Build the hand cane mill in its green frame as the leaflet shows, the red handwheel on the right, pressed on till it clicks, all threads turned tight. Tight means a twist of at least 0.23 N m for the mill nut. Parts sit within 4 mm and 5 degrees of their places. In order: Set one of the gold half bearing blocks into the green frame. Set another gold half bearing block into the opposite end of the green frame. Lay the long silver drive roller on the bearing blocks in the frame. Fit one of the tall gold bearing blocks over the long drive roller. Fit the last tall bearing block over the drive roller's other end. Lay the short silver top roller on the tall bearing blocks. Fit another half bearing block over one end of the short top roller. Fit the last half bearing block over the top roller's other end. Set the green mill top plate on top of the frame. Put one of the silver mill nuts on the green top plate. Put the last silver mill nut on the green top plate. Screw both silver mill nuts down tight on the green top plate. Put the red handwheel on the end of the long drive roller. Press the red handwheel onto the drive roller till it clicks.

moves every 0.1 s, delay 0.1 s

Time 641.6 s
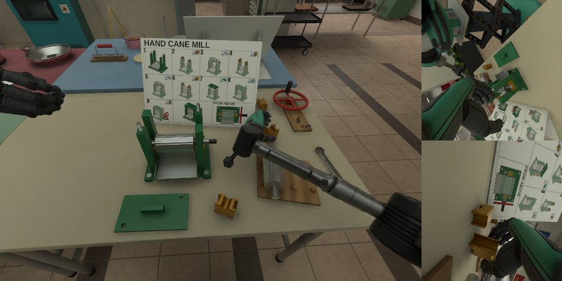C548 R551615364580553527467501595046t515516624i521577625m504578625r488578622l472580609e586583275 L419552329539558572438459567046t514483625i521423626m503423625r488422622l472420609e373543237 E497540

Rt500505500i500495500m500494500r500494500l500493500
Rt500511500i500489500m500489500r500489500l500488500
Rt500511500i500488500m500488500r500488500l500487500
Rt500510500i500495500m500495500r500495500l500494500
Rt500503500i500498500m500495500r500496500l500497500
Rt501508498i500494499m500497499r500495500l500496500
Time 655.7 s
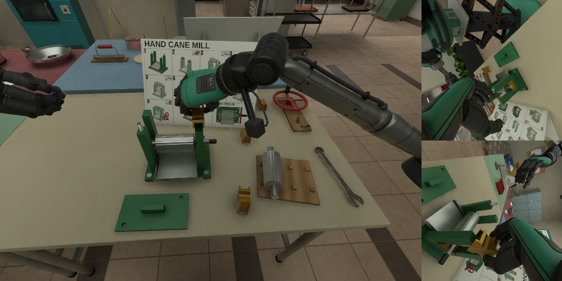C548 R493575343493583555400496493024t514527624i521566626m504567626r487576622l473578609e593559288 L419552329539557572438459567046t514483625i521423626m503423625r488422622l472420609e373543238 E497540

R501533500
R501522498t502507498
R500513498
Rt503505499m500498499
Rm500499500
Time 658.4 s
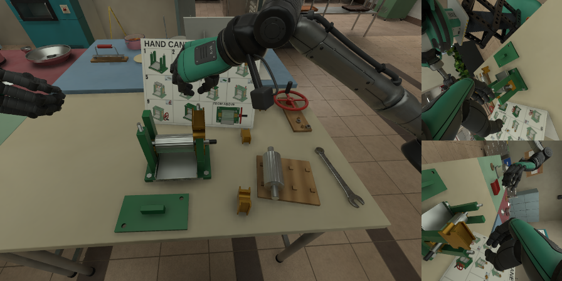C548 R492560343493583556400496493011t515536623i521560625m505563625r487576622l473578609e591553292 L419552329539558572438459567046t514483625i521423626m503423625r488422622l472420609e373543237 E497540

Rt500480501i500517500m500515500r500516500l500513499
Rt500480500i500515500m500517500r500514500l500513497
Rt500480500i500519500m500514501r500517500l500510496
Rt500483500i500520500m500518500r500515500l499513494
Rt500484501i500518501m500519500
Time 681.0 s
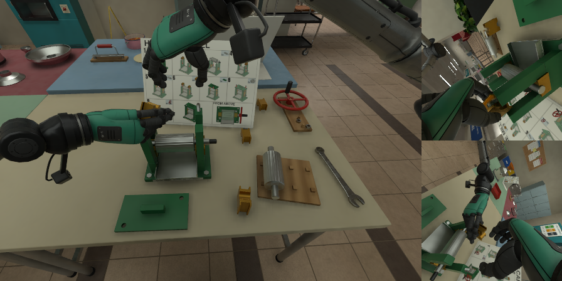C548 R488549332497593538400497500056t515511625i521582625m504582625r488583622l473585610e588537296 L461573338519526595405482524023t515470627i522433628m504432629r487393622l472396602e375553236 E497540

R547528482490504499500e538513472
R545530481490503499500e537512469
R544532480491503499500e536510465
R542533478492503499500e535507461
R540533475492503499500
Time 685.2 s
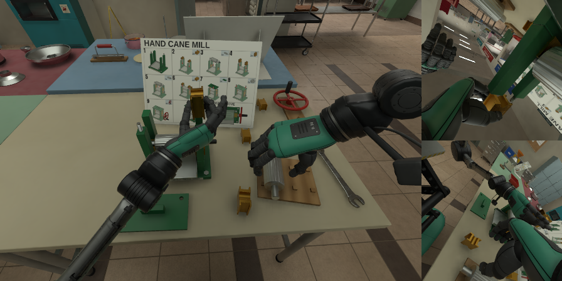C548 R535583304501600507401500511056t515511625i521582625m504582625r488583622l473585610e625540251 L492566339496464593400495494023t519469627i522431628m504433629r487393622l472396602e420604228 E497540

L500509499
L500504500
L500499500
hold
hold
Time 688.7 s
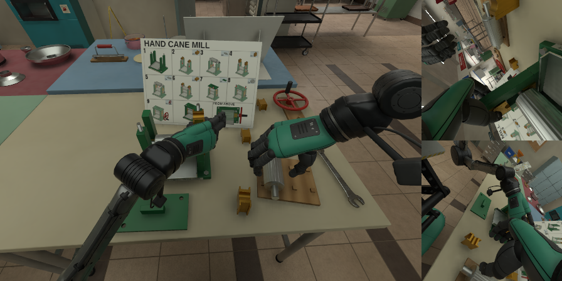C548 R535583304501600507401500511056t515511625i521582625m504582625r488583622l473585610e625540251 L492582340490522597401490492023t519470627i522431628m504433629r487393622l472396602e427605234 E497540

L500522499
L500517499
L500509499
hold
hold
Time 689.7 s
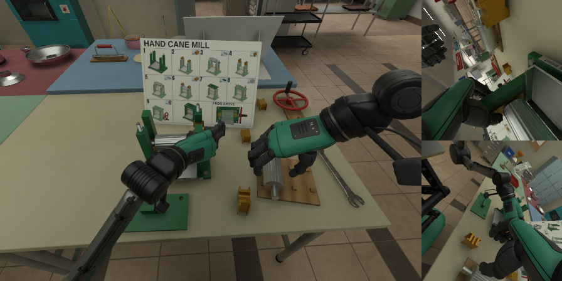C548 R535583304501600507401500511056t515511625i521582625m504582625r488583622l473585610e625540251 L492589340489525596401490491026t519473627i522431628m504432629r487393622l472396602e427605231 E497540

L500463500t500501500i500497500m500497500e509500519
L501461500t499505499i499497499m500496499e510499523
L500463500t498507498i499496498m500495497e508497525
L500468500t497509498i499494498m500492497e508496523
L500474500t497510498i500493499m500491498e507496519
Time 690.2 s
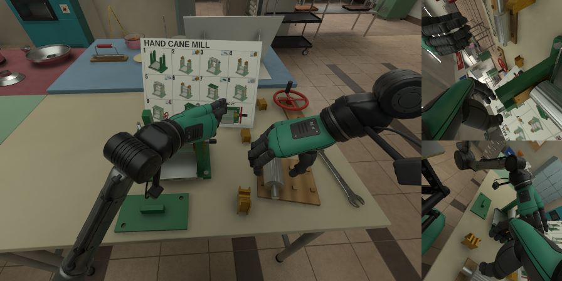C548 R535583304501600507401500511056t515511625i521582625m504582625r488583622l473585610e625540251 L492571340489525596401490491035t518477626i521426626m504427627r487393622l472396602e430605241 E497540

L500485500t498506499i500496499m500495499
Li500500499m500500499
hold
Li500501500
L500500500
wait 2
L500500501
hold
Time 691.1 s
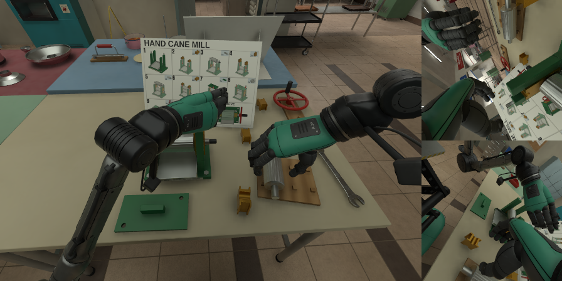C548 R535583304501600507401500511056t515511625i521582625m504582625r488583622l473585610e625540251 L492566340489525596401490491047t516484625i521422625m504422625r487393622l472396602e432604246 E497540

L500500500
hold
hold
R496505500496500500500 L488498498499501500500
R491512501492500501500 L475495497497502499500
R485519503488500501500 L460493495495503499500e472494497
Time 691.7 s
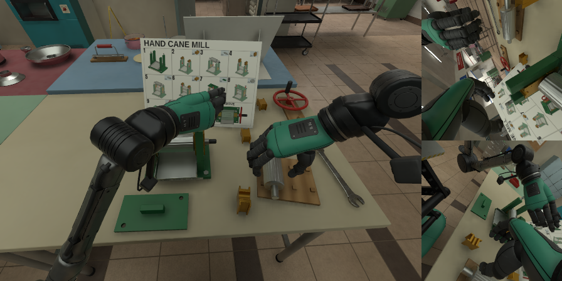C548 R534584304501600504401501510056t515511625i521582625m504582625r488583622l473585610e625540252 L489565339489526596401490492047t516484625i521422625m504422625r487393622l472396602e431603246 E497540

R481522504485500501500 L453491495493504499500e469492496
R480523503484500501500 L448490493492504498500r500502500l500501501e467490495
R481523502485500502500 L447489493493504498500r500503500e468488494
R485520502488500502500 L447490492493504498500r500504500l500503502e470489493
R488514502491500501500 L447490493492504498500r500504500l500503502e474488494
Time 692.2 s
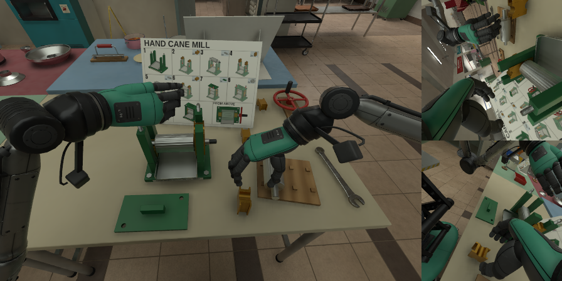C548 R525595304499598479401501510056t515511625i521582625m504582625r488583622l473585610e618550264 L466561336497537593400492500047t516484625i521422625m504422625r488396622l472397603e416599243 E497540

R494508501495500500500 L446490493492504498500r500504500l500503502e477488496
L446490494492504499500r500504500l500503502e480488498
L446491493492504499500r500504500l500503502e481488501
R500499500 L446490494493504498500r500505500l500503502e482487503
L447490494493504498500r500505500l500503502e482487504
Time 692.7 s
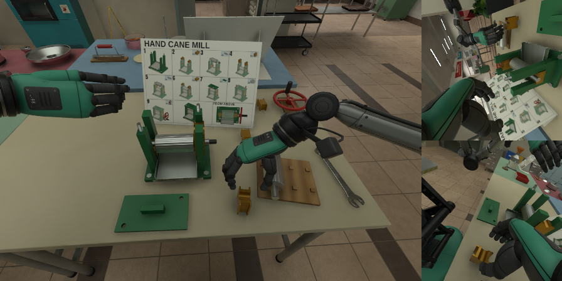C548 R523598305498596473401501510056t515511625i521582625m504582625r488583622l473585610e615553268 L440557332506548587400496509047t516484625i521422625m504422625r488402622l472402606e404593241 E497540

L450490494493503498500r500505500l500503502e483485505
L458492495494503499500r500504500l500504502
L468495496495502499500r500504500l500504502
L482497498497501500500r500504500l500504501
Lr500505500l500504501
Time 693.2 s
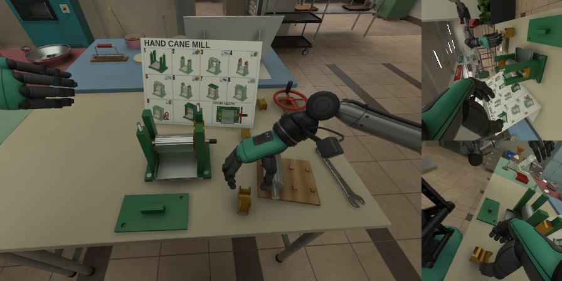C548 R523598305498596473401501510056t515511625i521582625m504582625r488583622l473585610e615553268 L420554329512556582401500515047t515484625i521422625m504422625r488409622l472408608e397587243 E497540

Lr500505500l500503501
L500500500r500505500l500503500
Lr500504500l499500499
R500505500t500505500i500495500m500495500r500495500l500497500 Lr500504500l499501499
R500515500t500514499i500493500m500497500l500495500 Lr500504500l500504499
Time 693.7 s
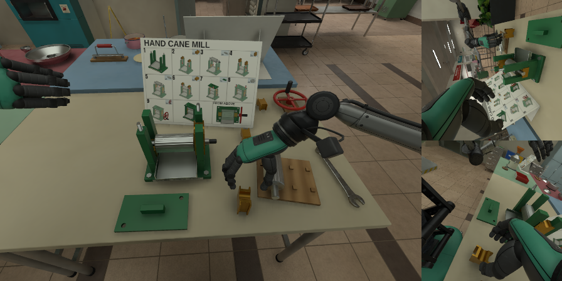C548 R523598305498596473401501510056t515511625i521582625m504582625r488583622l473585610e615553268 L419554329512557582401499514047t515484625i521422625m504422625r488416622l473417611e396586243 E497540

R500524500t500502500i500498500m500499500r500498500l500500499 Lr500505500l500505499
R500527499500501501500t500506499i500497500m500498500r500498500l500498500 Lr500504500l500506499
R500527498t500496500i500501500l500499500e500505497 Ll499499498
R500525497e499504499 Ll499497499
R500518499
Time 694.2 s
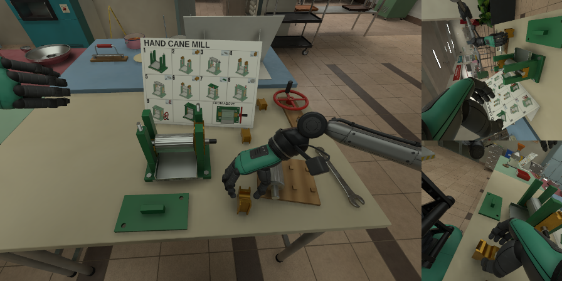C548 R523610304497596473401500511044t515519624i521577625m504578625r488578622l473580609e615556267 L419554329511557582401499514047t515484625i521422625m504422625r488422622l473423610e396586243 E497540

R500509499
R500502500
hold
hold
Rt502515501i501488501m500487501
Rt502520500i501490501m499489502
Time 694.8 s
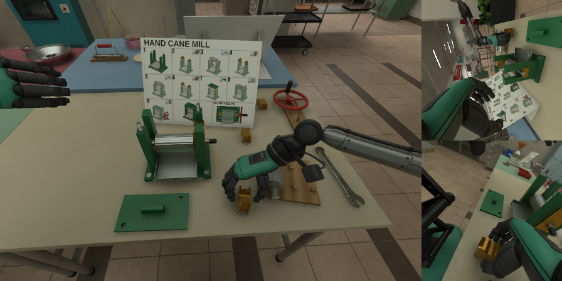C548 R523614304497596473401500511046t515516624i521577625m504577625r488578622l473580609e614557267 L419553329511557582401499514047t515484625i521422625m504422625r488422622l472420609e396586243 E497540

Ri501490501m499488501
Rt501513499i500488500m500488499
Rt501519497i499490500m501485497
Rt502527493i499489499m501484496
Rt502534489i499485497
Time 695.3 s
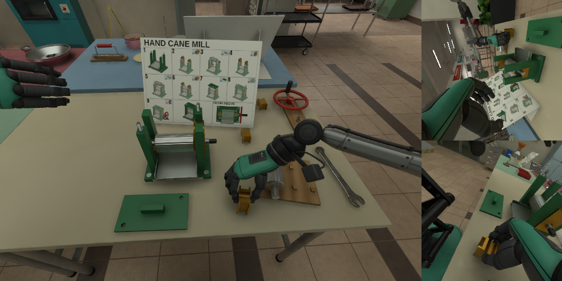C548 R522613304497596473401500511024t517527627i522566628m504566628r488578622l473580609e614557267 L419553329511557582401499514047t515484625i521422625m504422625r488422622l472420609e396586243 E497540

Rt501534489
Rt500534489
Rt499534488
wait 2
R500490500
R499478500
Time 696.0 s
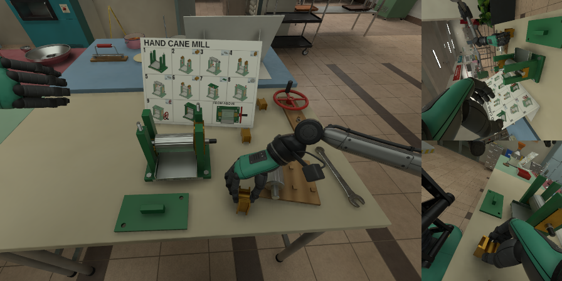C548 R523613304497596473401500511023t516529627i522567628m504567629r488578622l473580609e614557267 L419553329511557582401499514047t515484625i521422625m504422625r488422622l472420609e396586243 E497540

R492463502500499500500
R485454504
R478449506500498500500
R475449507
R472451508500498500500e479490529
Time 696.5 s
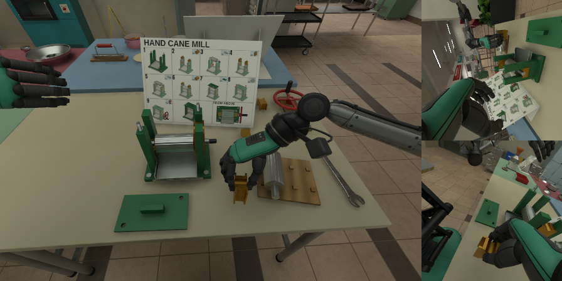C548 R518596305497596473400500510023t515529627i522567628m503568630r488578622l473580609e612554272 L419553329511557582401499514047t515484625i521422625m504422625r488422622l472420609e396586243 E497540

R471452509500498500500e476488530
R471453511500498500500e472487531
R470454512500498500500e469486530
R468456515500498500500e465484530
R465458517500498500500e462482529
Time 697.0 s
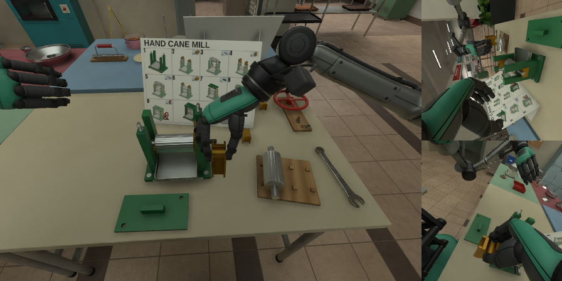C548 R503574311499596473400500506023t515529627i522567628m503568630r488578622l473580609e600549286 L419554329511557582401499514047t515484625i521422625m504422625r488422622l472420609e396586243 E497540

R463462519500498500500
R461465521500497500500
R459470524
R458477527501497501500
R456488529501497501500
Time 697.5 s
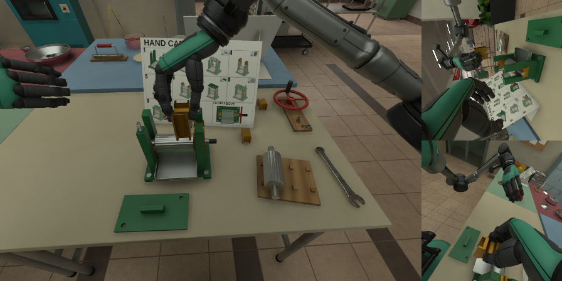C548 R485556321500596472400501502023t515529627i522567628m503568630r488578622l473580609e578540299 L419553329511557582401499514047t515484625i521422625m504422625r488422622l472420609e396586243 E497540

R456497531501497501500
R457509531501497500500
R461516529501497500500
R469520522e457494496
R479517516501499501500e469494496
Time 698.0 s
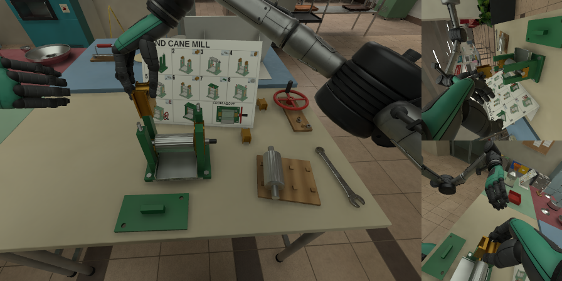C548 R464556335502596472400501496023t514529627i522567628m503568630r488578622l473580609e549534303 L419554329511557582401499514047t515484625i521422625m504422625r488422622l472420609e396586243 E497540

R490510509e484496498
R497504504e495499499
hold
hold
hold
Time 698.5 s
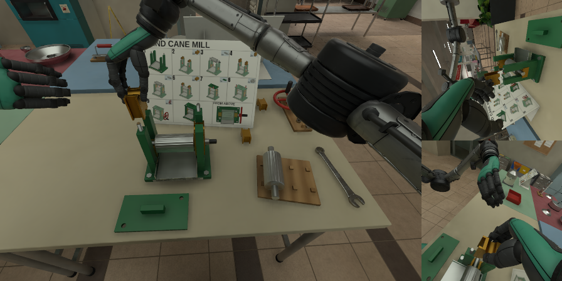C548 R458562340502596473400500495023t514529627i522567628m503568630r488578622l473580609e541533302 L419554329511557582401499514047t515484625i521422625m504422625r488422622l472420609e396586243 E497540

R502506499500502501500
R503513499500503502500
R504517500500503502500
R502515500
R500518500
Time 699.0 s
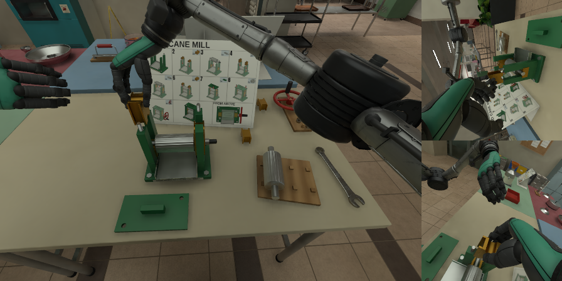C548 R458566340499596473400498498023t514529627i522567628m503568630r488578622l473580609e545537302 L419554329511557582401499514047t515484625i521422625m504422625r488422622l472420609e396586243 E497540

R499521500
R500527500
R501529500
R501531500e503514498
R500528500e502511498
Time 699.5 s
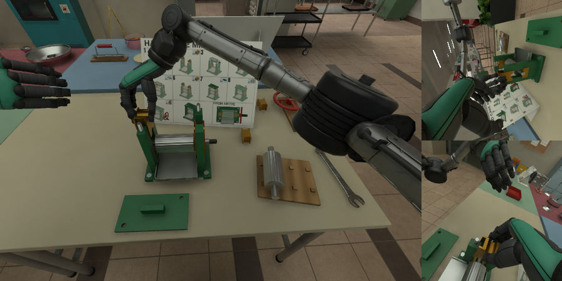C548 R459578340499596473400498498023t514529627i522567628m503568630r488578622l473580609e546544302 L419554329511557582401499514047t515484625i521422625m504422625r488422622l472420609e396586243 E497540

R500522500e501509499
R501516500e501507499
hold
R500500500
R500498500
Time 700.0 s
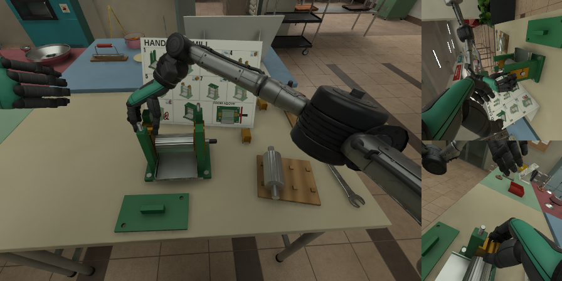C548 R459589339499596473400498498023t515529627i522567629m504568630r488578622l473580609e546548301 L419554329511557582401499514047t515484625i521422625m504422625r488422622l472420609e396586243 E497540

hold
hold
R500499500t498504499i499492499m500492498
R500498500t500501500i500501500m500499500
R501490502t500499500m500501500r500501500l500501500
R501479504t501500500i500502500m500502500r500502500l500502500
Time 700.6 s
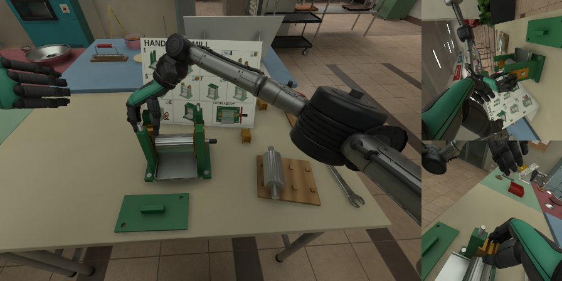C548 R458589340499596473400498498026t514527627i522568629m503568630r488578622l473580609e546548301 L419554329511557582401499514047t515484625i521422625m504422625r488422622l472420609e396586243 E497540

R501469506t501499499i500502499m500502499r500503500l500503500
R500466506t500497499i500503499m500503499r500504500l500504500
R500468505t500495498i500504498m501504497r500508500l500506500
R500475504t500494498i499505498m501505497r500513500l500510498e494481501
R501486503t500491499i499507498m500508497r500516500l500512496
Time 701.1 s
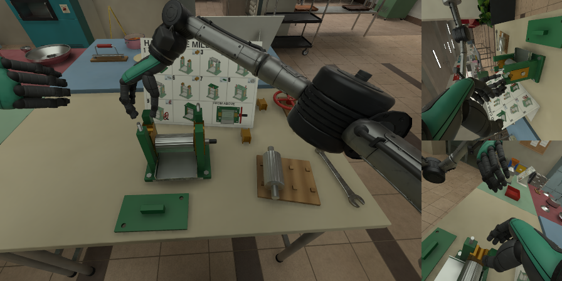C548 R458574342498596473400498498033t515524625i522572627m504573628r488585622l472587609e543541302 L419554329511557582401499514047t515484625i521422625m504422625r488422622l472420609e396586243 E497540

R500494501t500492499i499506499r500513500l500511496
Rm500502499r500506499l500506498
Rt501498500i500501500r500499499
Rr500496500
R507496499502500501500t500494500i500505500m500505500r500503500l500504498
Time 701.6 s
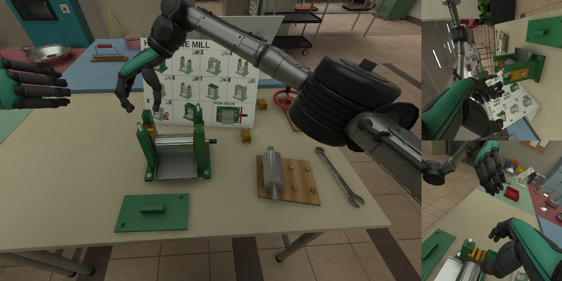C548 R459572343499596473400498498047t515516624i521578626m504578626r488597621l472598605e542538302 L419554329511557582401499514047t515484625i521422625m504422625r488422622l472420609e396586243 E497540

R518490498506501503500t500489500i500511500m500511500r500510500l499506497
R533485497510503505500t500486500i500514500m500514500
R546483494513504506500l500503498
R555485491513504506500e575505491
R558490490512504506500e574505483
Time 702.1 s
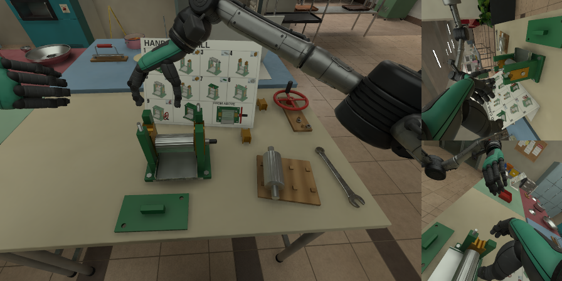C548 R472566342492599488400492502075t515502625i521592626m504592626r488606621l472603603e562540303 L419554329512557582401499514047t515484625i521422625m504422625r488422622l472420609e396586243 E497540

R557497490510504505500r500498500e568507477
R557504490509504505500r500497500l499501499e563510471
R556508490508504504500r500496500l499501500
R556513489506503504500r500496500l499500500
R554519488505503503500r500496500l499500500
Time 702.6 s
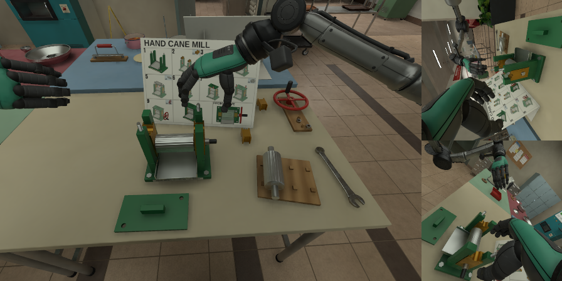C548 R500567338483598506402482507077t515501625i521592626m504592626r488603621l472601604e595543290 L419554329512557582401499514047t515484625i521422625m504422625r488422622l472420609e396586243 E497540

R552524488504503502500r500495500l500498501
R550527489504503502500r500495500l500497502
R548530489503503502500r500495500l501496502
R545534488502503501500r500496500l500496502e527496457
R543536488501503501500l500496502e522493460
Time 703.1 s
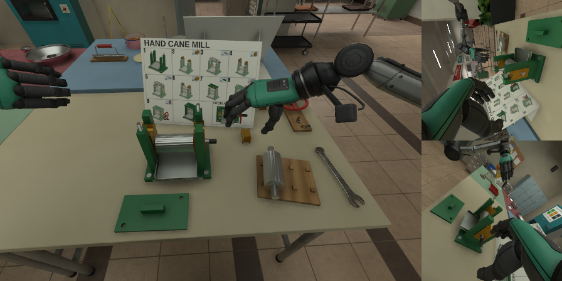C548 R525579332479597515403477511077t515501625i521592626m504592626r488596621l472597606e616547269 L419554329512557582401499514047t515484625i521422625m504422625r488422622l472420609e396586243 E497540

R540539489501502500500l500498501e518492464
R537541489501502500500
R531538490500502500500
R525531492500502500500
R516521495
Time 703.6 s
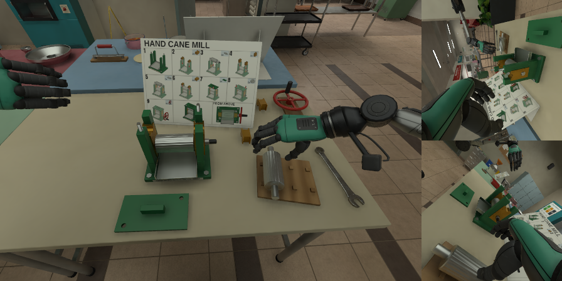C548 R543599327479596517404476514077t515501625i521592626m504592626r488594621l472595607e624544251 L419554329512557582401499514047t515484625i521422625m504422625r488422622l472420609e396586243 E497540

R508510497
hold
hold
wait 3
R499499501
hold
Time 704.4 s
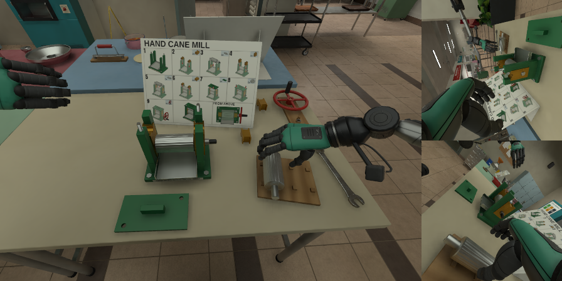C548 R546602326479596518404476514077t515501625i521592626m504592626r488594621l472595607e625543249 L419554329511557582401499514047t515484625i521422625m504422625r488422622l472420609e396586243 E497540

hold
R500500500
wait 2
R500510498500501500500t500504500i500496500m500495500r500494500l500496502
R500520498
R501527498500501500500t500504500i500496500m500496500
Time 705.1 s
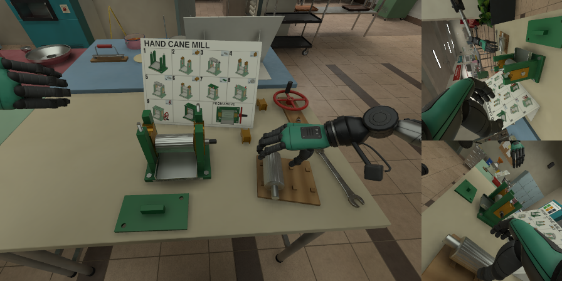C548 R546603326479596518404476515075t515501625i521592626m504592626r488593621l472594608e625544249 L419554329511557582401499514047t515484625i521422625m504422625r488422622l472420609e396586243 E497540

R501527499t500504500
R500526499t500514500i500493500m500496500
R500522500t500502500i500499500m500499500
R500513500t500497500i500501500m500501500
R500505500
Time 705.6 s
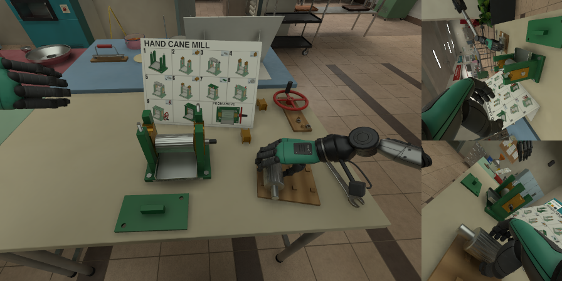C548 R546616325479596518404476516058t515512625i521584626m504586626r488588621l472591609e624548250 L419554329511557582401499514047t515484625i521422625m504422625r488422622l472420609e396586243 E497540

hold
Rt500495500
hold
Rt500502500i500496500m500495500r500495500l500494500
hold
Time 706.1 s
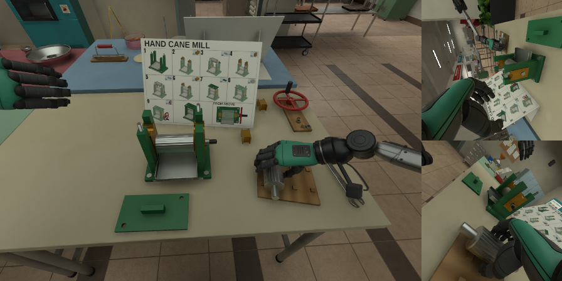C548 R546618325479596518404476516064t515509625i521588626m504588626r488588621l472590609e624548251 L419554329511557582401499514047t515484625i521422625m504422625r488422622l472420609e396586243 E497540

Rt500503500m500495500r500495500l500495500
Rt500503500i500496500m500495500r500495500l500495500
Rt500503500i500496500m500495500r500495500l500494500
Rt500503500i500495500m500495500r500495500l500494500
Rt501504500i500495500m500494500r500495500l500494500
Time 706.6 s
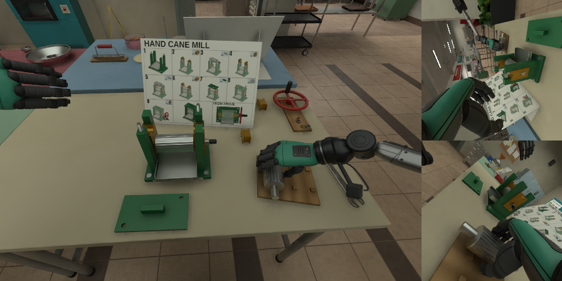C548 R546618325479596518404477516054t514512625i521581626m504580626r488580621l472580609e624548251 L419554329511557582401499514047t515484625i521422625m504422625r488422622l472420609e396586243 E497540

Rt501504500i500495500m500494500r500501500l500494500
Rt501504500i500494500m500500499l500494500
Rt500499500i500494500l500498500
Rt501510499i500495499m500496499r500499500
Rt503531493i500485496m500489498r500496500l501498500
Rt505549482i499475492m500484496r500494499l501497500
Rt506552478i499471491m500483495r500493499l500496500
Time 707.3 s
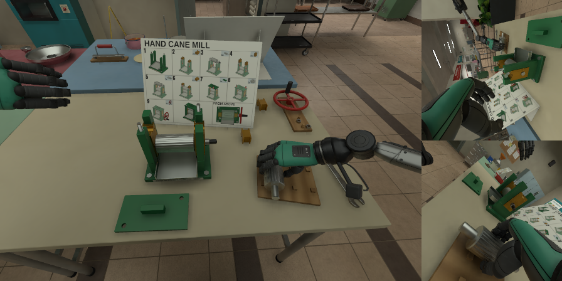C548 R546618325479596518404476515046t515515624i521575625m504576625r488579621l472575609e624549251 L419554329511557582401499514047t515484625i521422625m504422625r488422622l472420609e396586243 E497540

R500493500t506552477i499470490m501482494r500493499
R500483500l500495500
R498469501500501501500t505551477i500469490r500493499l501495500
R495457502502503501500t502552477m500482495l501496500
R486447503503505501500
